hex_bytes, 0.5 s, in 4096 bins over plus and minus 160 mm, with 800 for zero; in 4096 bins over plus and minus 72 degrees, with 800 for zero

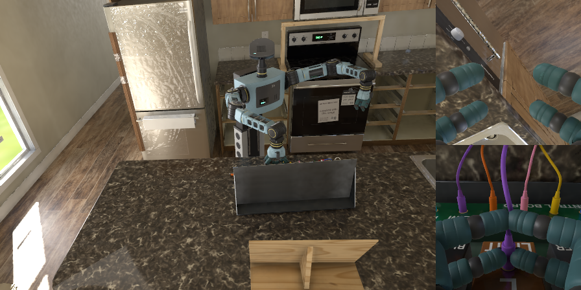R 211 973 1265, 0 100 1, 100 0 2, 0, tips 19 -4 108, 19 6 107, -19 9 107, -19 -9 107. L 802 927 1725, -1 100 0, 63 0 78, 35, tips 19 26 110, 19 -26 110, -19 -25 110, -19 26 111. Base. Camera 1146, -5 54 84, 100 8 0

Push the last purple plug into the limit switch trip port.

80180580D7FD8117EDADE80065A8A48009E18F18009B28DF80064C8DF800800800800800800AFE800800800800800800800800800800800800800800800
